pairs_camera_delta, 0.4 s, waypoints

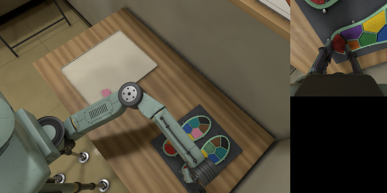R 194 344 853, 0 41 91, 97 -21 9, 36. Base. Camera 962, 0 -40 -91

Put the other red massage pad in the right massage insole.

position x=+0 y=+0 z=+1 rotation rx=-0.1 ry=+0.0 rz=+0.1 grip=+15 | base forward=+0 left=+0 turn_left=+0.0
